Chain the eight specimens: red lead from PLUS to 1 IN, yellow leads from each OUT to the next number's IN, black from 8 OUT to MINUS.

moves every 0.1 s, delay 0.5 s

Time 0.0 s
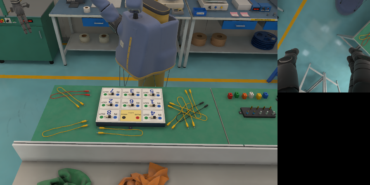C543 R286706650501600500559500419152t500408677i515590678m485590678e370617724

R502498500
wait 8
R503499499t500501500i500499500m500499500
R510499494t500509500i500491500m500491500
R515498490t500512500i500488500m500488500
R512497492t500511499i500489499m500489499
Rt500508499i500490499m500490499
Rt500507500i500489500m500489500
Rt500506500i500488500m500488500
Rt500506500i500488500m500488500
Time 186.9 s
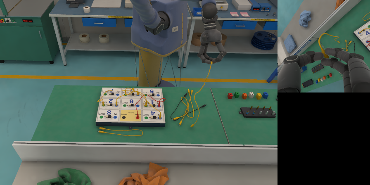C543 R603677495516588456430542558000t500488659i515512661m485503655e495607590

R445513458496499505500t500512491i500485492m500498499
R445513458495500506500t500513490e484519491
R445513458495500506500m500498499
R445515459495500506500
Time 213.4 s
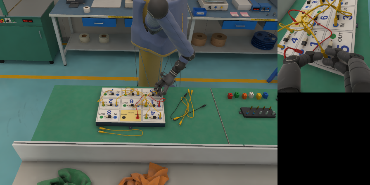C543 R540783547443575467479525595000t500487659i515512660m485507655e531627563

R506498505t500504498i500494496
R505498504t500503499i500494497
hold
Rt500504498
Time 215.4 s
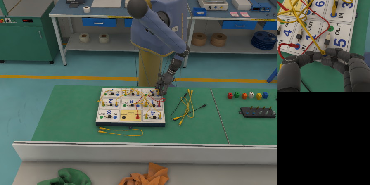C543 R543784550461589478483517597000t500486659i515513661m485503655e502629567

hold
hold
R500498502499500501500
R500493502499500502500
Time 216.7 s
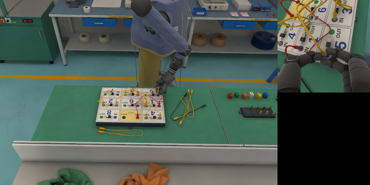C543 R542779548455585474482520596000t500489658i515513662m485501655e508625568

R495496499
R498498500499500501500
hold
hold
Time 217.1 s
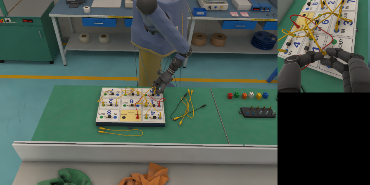C543 R535777545446578469479524595000t500489659i515513662m485501656e516624567

hold
R505498504501500499500
R510499506502500497500
R512499507503500495500
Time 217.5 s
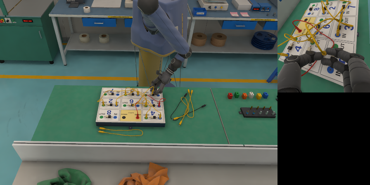C543 R532776543443576467478525595000t500489659i515513662m485503656e517623567

R513500508504500494500
R513500509505500494500
R514500508505500494500
R513504507504500494500
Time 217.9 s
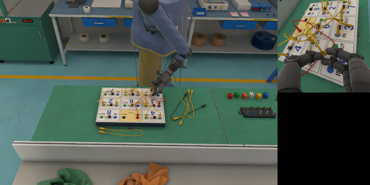C543 R533776544443576468479524595000t500489659i515513662m485503656e518623567

R510508506503500495500
R506508504
R502506503501500499500
R500503502
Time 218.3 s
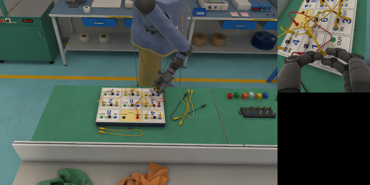C543 R540776547451583473481519596000t500489659i515513662m485503656e510623569

hold
hold
hold
Rt500507497i500482489
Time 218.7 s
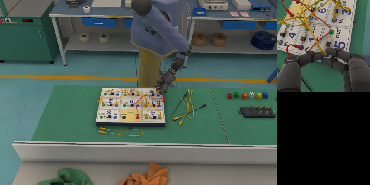C543 R543780549455586477482517597000t500489659i515513662m485503656e508626567

R500499501
R500500501
R500501501
R500501501
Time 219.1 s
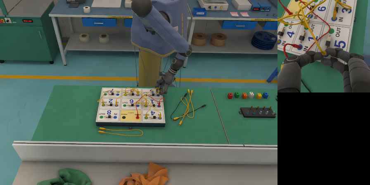C543 R543781549456587477482516597000t500489659i515513662m485503656e508627567

R500501501
R500501501
R500501502
R500502502
R500502501
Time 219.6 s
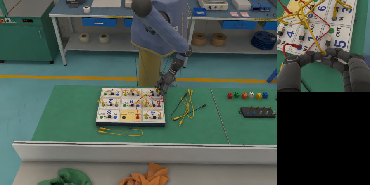C543 R543782549456587477482516597000t500488660i515513662m485503656e508627567

R500502501t500509496i500481487m500499499
R500503501t500511495i500479486m500497499
Rt500513493i500478485m500496498
Rt500515492i500476484m500495497
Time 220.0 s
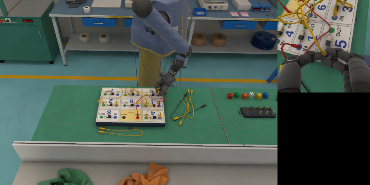C543 R543783549456587477482516597000t500488659i515513662m485503656e509628566

R500500502t500517490i500475482m500494496
Rt500518490i500474482m500494496
hold
Ri500474481
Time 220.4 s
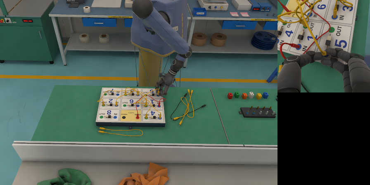C543 R543784549456587477482516597000t500489659i515513661m485502656e509628565

hold
R500501502
R500502502
R500504501
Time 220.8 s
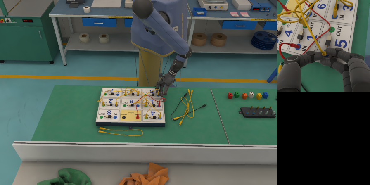C543 R543784549456587477482516597000t500489659i515513661m485501655e509629565

R500505501
R500505501
R499506501
R499507501
R499507501
R499505501
Rt500520486i500478489
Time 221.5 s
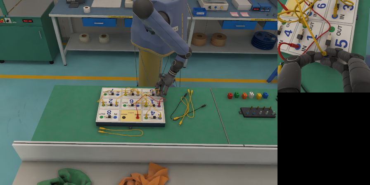C543 R543785549455586477482516597000t500489659i515513661m485501655e510629565

hold
hold
hold
R500502501t500510494i500488495m500497498
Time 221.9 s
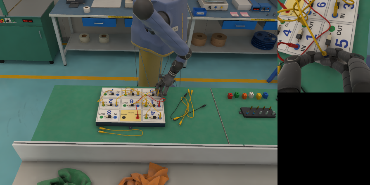C543 R543786548455586477482517597000t500489658i515513661m485501655e510630564

R500499501t500499500i500499500m500499500
R500498503t500498500i500501500m500501500
R500497504t500497500i500501500m500503500
R500493503t500497500i500503500m500505500
R500490502t500492501i500507499m500513502
R500492502t500488501i500509498m500516503
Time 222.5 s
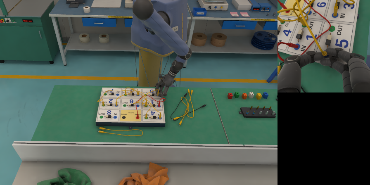C543 R543786548455587477482516597000t500489658i515514661m485501655e510630564

Rt500492500i500504499m500514504
Rt500497499
Rm500505502
R501497502
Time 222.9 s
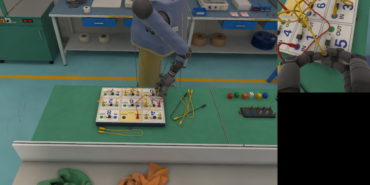C543 R543784549456587477482516597003t500485659i515517662m485504655e509629565

R504489504
R508478506
R510461506498503499500
R509450503496508498500
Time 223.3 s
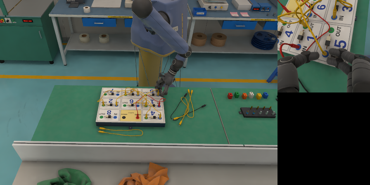C543 R543783549456587477482516597022t500476659i515522660m485519659e509628566

R510456491492519494500
R512470479487531490500
R513483472485537488500
R514491471484539488500
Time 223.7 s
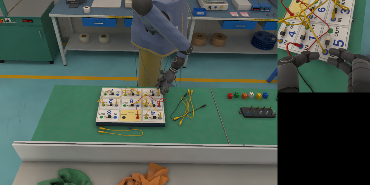C543 R545776550456587477482517597023t500477658i515522660m485521660e509625568

R513495473483539489500
R513496476483539489500e503507492
R513496476484540489500e511497499
R512497476484540489500e510499498
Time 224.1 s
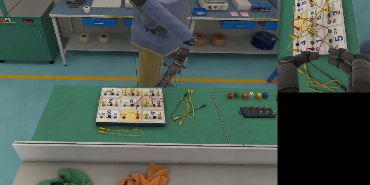C543 R550760544458588479519532593023t500477658i515522660m485521660e503616577

R512498477485540489500e502509492
R511500477485540489500
R511501476485541489500
R511504477486542489500
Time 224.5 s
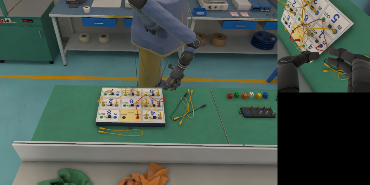C543 R556759532461590482573542554023t500477658i515522660m485521660e503619575

R510509480487541490500
R510514481487541490500
R509519483488541491500
R508523485488541491500
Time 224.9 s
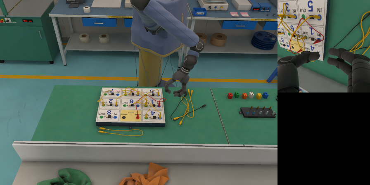C543 R562759521465592484594534491023t500477658i515522660m485521660e507620573

R506529487488541491500
R505532489490539492500
R505535490492530494500
R506534491494519496500
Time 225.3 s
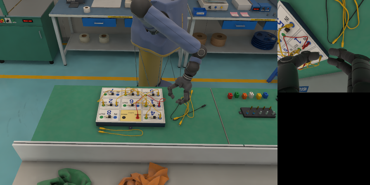C543 R566764511470594487571513431023t500477658i515522660m485521660e507628566

R504526495497509498500
R502516499
R500506501
R499500501500500499500
